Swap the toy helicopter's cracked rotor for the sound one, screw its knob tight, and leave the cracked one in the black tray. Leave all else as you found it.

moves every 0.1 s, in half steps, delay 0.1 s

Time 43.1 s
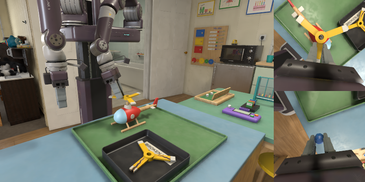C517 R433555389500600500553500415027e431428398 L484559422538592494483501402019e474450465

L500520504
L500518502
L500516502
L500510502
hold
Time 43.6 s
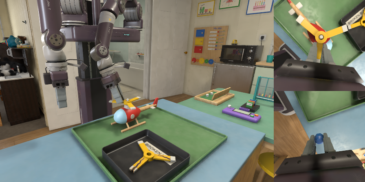C517 R433555389500600500553500415027e431428398 L484564422538592494482501402019e474454464

hold
L502498504500500502523
hold
L500498502
hold
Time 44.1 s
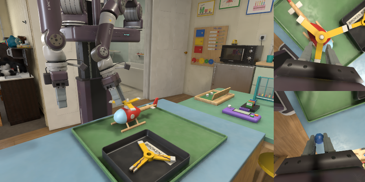C517 R433555389500600500553500415027e431428398 L484564422538593494482501402042e474454464

L500494502500500500508
L502474504
R506496504500498500500 L503454506502498502500
R527496516500490500500 L515442513505488510500
R552498530498480500500 L532446525510476521500
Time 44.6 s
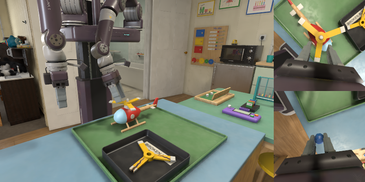C517 R433555389500600500554500416027e433428399 L484558423536593495484501401050e476446465

R575498542498470500500 L559472541519458536500
R588496550500464498500 L580502553524442552500
R592496550500462498500 L588520554517432562500
R592496550500462498500 L588528548505430565500
R592496552500462498500 L587530543489430563500
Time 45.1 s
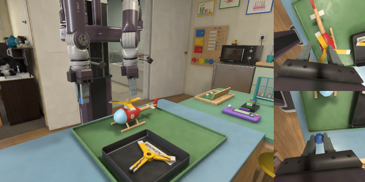C517 R454555400500600499576500435027e451428410 L501556433493598516526517405050e505441462

R592496554502462498500 L585528539475432560500
R592496552502462500500 L566534530472444548500
R592498552500462500500 L541542517477458532500
R592498550500462498500 L512544505487476517500
R586498547502464498500 L490536497493490507500
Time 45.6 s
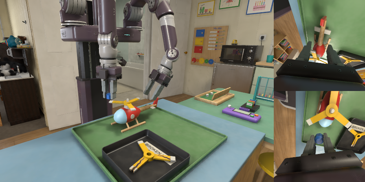C517 R475555413499600499592501461027e469428419 L517564440452587486559521422050e528452474

R567502538502472498500 L486520497
R548506526500480498500
R525504514500490498500
R507500507
hold
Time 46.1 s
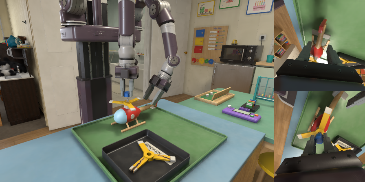C517 R491556421499600499598500482027e483429426 L516570439450584482562521424050e529458475

hold
hold
hold
L498500500
R496498502
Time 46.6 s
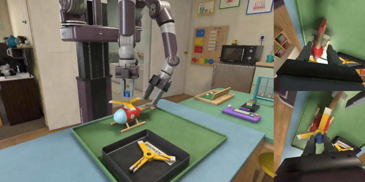C517 R491555421500600500598500482027e483429426 L516570439450584482562521424050e529458475

hold
hold
hold
R498508502 L488514499
R498518502 L480530496
R498520502 L474540494
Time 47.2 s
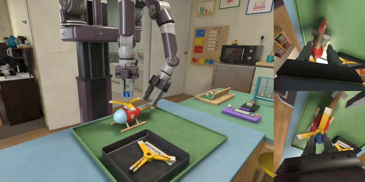C517 R491557421500600500598500482027e483431426 L514572439450584482562521424050e528461474

R500514502 L474538494
R500506502 L476534496500498500500
R498502502 L480528496
L488516497
L496504500
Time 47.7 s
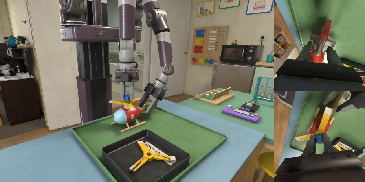C517 R491559421500600500598500482027e483432426 L509581437449584482562521425050e524469473

hold
L500498502500500500460
L500498502500500500460
L498498502500500500460
L498498502500500500478
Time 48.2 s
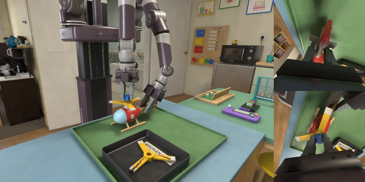C517 R491559421500600500598500482027e483432426 L509581437450584482562521425022e524469473

hold
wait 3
R496502502500548500500
R496502502500598498500
R496502502500622498500
R496502504500624498500
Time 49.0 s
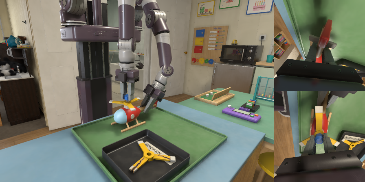C517 R491559421500600500574500433027e483432426 L509581437450585482562521425022e524469473

R496502502500624498500
R498502502500624498500
R498502502500624500500
R498502502500624500500
R498502502500624498500
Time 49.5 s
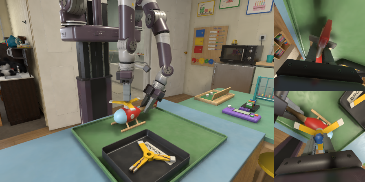C517 R491559421500600500472500404027e483433426 L509581437450584482562521425022e524469473

R498502504500624498500
R498502504500624498500
R498502502500624500500
R498502502500624500500
R498502502500624500500
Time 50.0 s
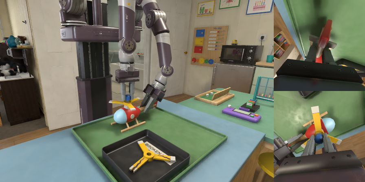C517 R491559421500600500404500472027e483433426 L509581437450585482562521425022e524469473

R498502502500624500500
R498502502500624500500
R498502502500624500500
R496502502500624500500
R496502502500624500500
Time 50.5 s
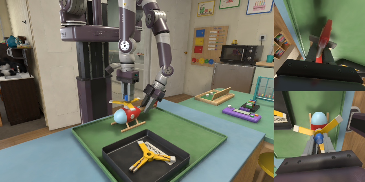C517 R491560421500600500442500581027e483433426 L509581437450585482562521425022e524469473

R498502502500622500500
R496502502500610500500
R496500502500596500500
R496500502500594500500
R496502502500606500500
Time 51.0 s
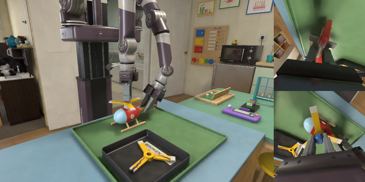C517 R491560421500600500525500597027e483433426 L509581437450585482562521425022e524469473

R496502504500618500500
R496500504500622500500
R496500504500624500500
R496500502500624500500
R496500504500622500500
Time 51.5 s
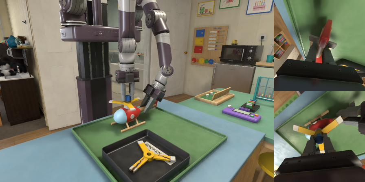C517 R491560421500600500597500524027e483433425 L509581437450585482562521425022e524469473

R496500504500622500500
R496500504500622500500
R498500504500622500500
R498500504500620500500
R498500504500620498500
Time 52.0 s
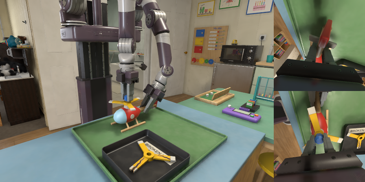C517 R491560421500600500564500423027e483433425 L509581437450585482562521425022e524469473

R498500504500622498500
R498500504500622500500
R498500504500622500500 L498498500500500500500
R500500504500622498500
R500500504500622498500
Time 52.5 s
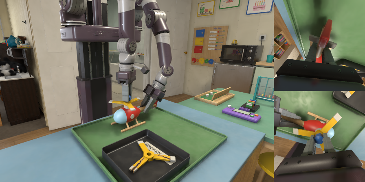C517 R491560421500600500458500409027e483433426 L509581437450585482562521425022e524469473

R500500502500620498500
R500500502500620498500
R500500502500622498500
R500500502500622498500
R500500502500622498500
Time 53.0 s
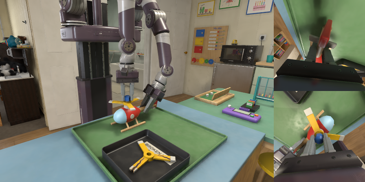C517 R491560421500600500400500509027e482433426 L509581437450585482562521425022e524469473

R500500500500622498500
R500500500500622498500
R500500500500622498500
R500500500500620498500
R500500500500606498500
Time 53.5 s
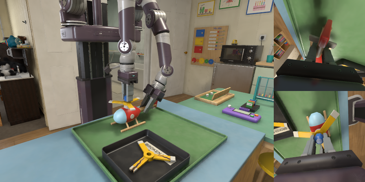C517 R491560421500600500464500593027e482434426 L509581437450585482562521425022e524469473

R500500500500562498500
R500500502500522500500
hold
hold
R498500502500498498515
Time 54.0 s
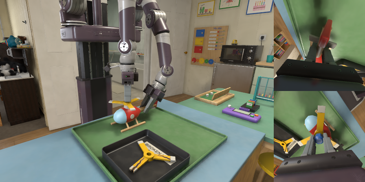C517 R491560421499600500492500600027e483434426 L509581437450585482562521425022e524469473

hold
hold
R500498500
R500498502500490500500
R498498502500460500500
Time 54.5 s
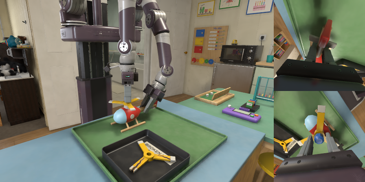C517 R491561421500600500489500599042e483434425 L509581437450585482562521425022e524469473

R496498502498428500500
R496498502498400500500
R496498502498384500500
R498498502500378500500
R498498500500378500500
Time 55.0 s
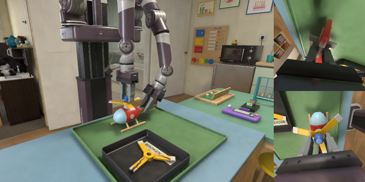C517 R491560421500600500416500554042e482434426 L509581437450585482562521425022e524469473

R498500502498378500500
R498500502498378500500
R496498502498380502500
R496498502500380500500
R498498502500378500500
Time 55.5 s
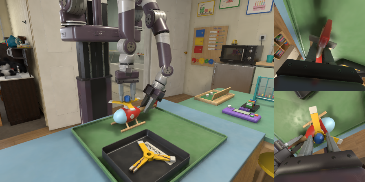C517 R490560421500600500415500448042e482434426 L509581437450585482562521425022e524469473

R498498502500378500500
R498498502500378500500
R498500502500380500500
R498500502500380500500
R498498502500378500500
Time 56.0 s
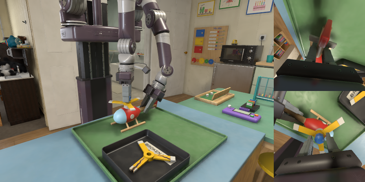C517 R490561421500600500510500400042e483434425 L509581437450585482562521425022e524469473

R498498502500378500500
R498498502500378500500
R498500502500380500500
R498500502500380500500
R498498502500378500500
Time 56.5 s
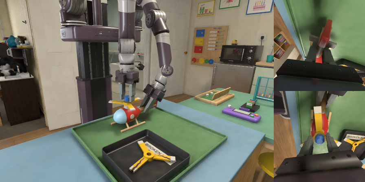C517 R490561421500600500589500455042e483434425 L509581437450585482562521425022e524469473

R498498502500378500500
R498498502500378500500
R496500504500380500500
R496500504500380500500
R498498502500378500500
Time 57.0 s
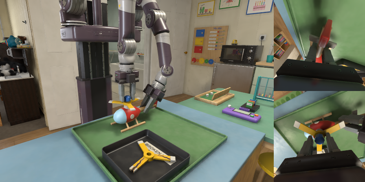C517 R490561421500600500572500569042e483434425 L509581437450585482562521425022e524469473

R498498502500378500500
R498498502500380500500
R498498502500380500500
R500498500498378500500
R500498502498378500500
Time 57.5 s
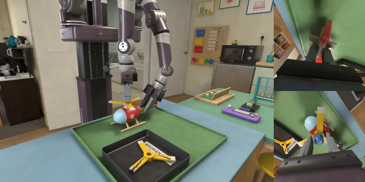C517 R490560421500600500470500595042e482434426 L509581437450585482562521425022e524469473

R500498502500378500500
R498498502500378500500e504500494
R498500500500380500500e500500500 L500498502
R498498500498380500500
R498498502498378500500e502500500
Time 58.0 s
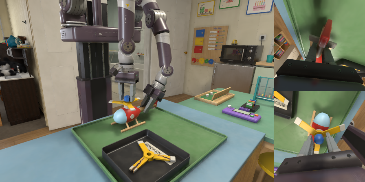C517 R490560421500600500401500515042e482434426 L509581437450585482562521425022e524469473

R500498502500378500500e502502500
R498500504500384500500e502500498
R498500502500398500500e500502500
R500498502500422500500e498500500
R500498502500458500500e500500500
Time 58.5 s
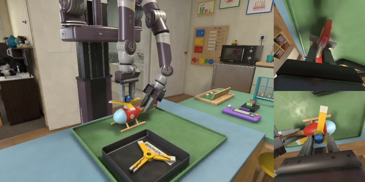C517 R490560421500600500428500431042e483434426 L509581437450585482562521425022e524469473

Re521498484
R498498502e521498484
Re521498484
hold
hold
R498498502500500500460
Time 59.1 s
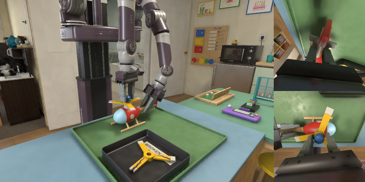C517 R490560421500600500436500423042e483433425 L509581437450585482562521425022e524469473

R498500502500500498460
R498500502500500498471
hold
R498500502500508500500
R498500502500528500500
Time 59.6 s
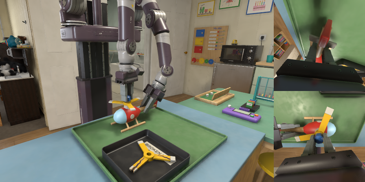C517 R491560421500600500436500423027e483434426 L509581437450585482562521425022e524469473

R498500502500554500500
R498500502500584500500
R498500502500604500500
R498500502500612500500
R498500502500614500500
